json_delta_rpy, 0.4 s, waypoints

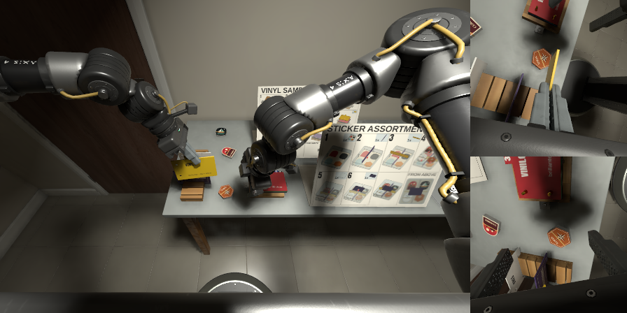R 441 -40 138, 32 19 -93, -92 -17 -35, 99. L 466 118 200, -9 -47 -88, -98 -11 16, 2. Base. Head 0 50. Camera 126 0 617, 64 0 -77, 0 -100 0

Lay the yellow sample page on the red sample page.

{"right": {"position": {"x": 1.6, "y": 47.0, "z": 60.5}, "rotation": {"roll": 2.8, "pitch": -10.8, "yaw": 5.2}}, "left": {"position": {"x": 55.4, "y": -60.0, "z": 8.3}, "rotation": {"roll": -2.1, "pitch": 18.2, "yaw": 11.5}, "grip": 0.00}}
